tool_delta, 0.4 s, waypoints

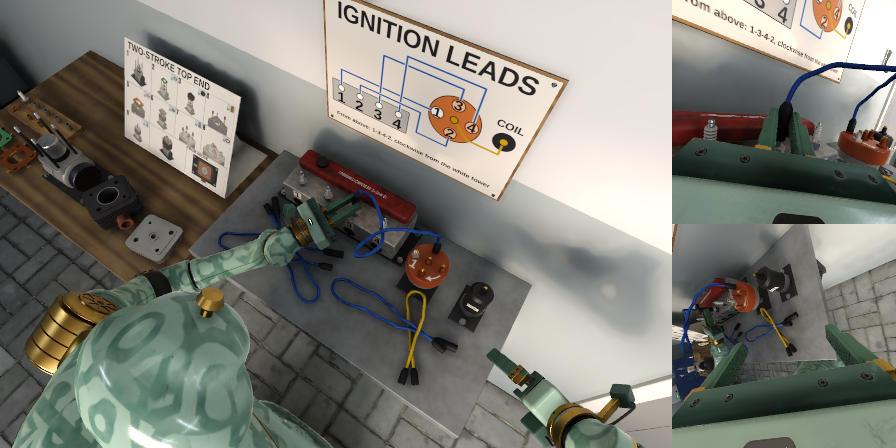R 294 738 130, -16 77 62, 67 55 -51, 110. L 31 817 537, 87 -26 42, 44 1 -90, 17. Base. Camera 948, -1 86 51, 100 1 0

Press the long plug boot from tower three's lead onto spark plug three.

R501500500 L486501496499499499483 B500500500
